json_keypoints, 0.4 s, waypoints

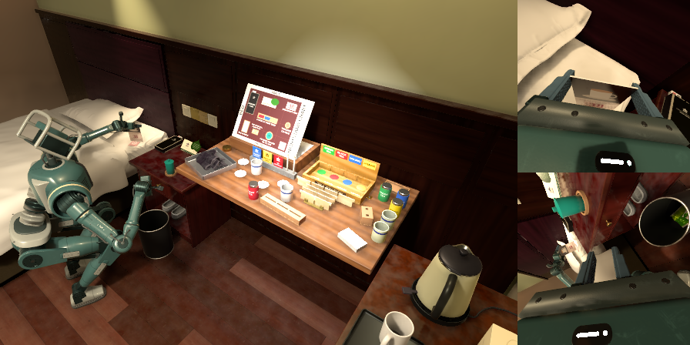R 445 -87 79, 34 76 -55, -21 -51 -83, 30. L 556 631 128, 60 67 -44, 74 -67 0, 100. Base. Camera 151 -1718 1239, 44 69 -57, 84 -54 0
{"right": {"points": [405.0, -178.6, 145.3, 450.7, -74.5, 99.7, 440.1, -99.7, 58.4]}, "left": {"points": [483.3, 550.9, 180.2, 600.1, 591.0, 127.6, 511.3, 671.3, 128.1]}, "base": [0.0, 0.0, 0.000]}

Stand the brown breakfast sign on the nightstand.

{"right": {"points": [404.9, -178.6, 145.5, 450.7, -74.5, 99.8, 440.1, -99.8, 58.5]}, "left": {"points": [471.9, 537.0, 184.9, 585.9, 576.9, 128.7, 500.2, 654.9, 129.6]}}
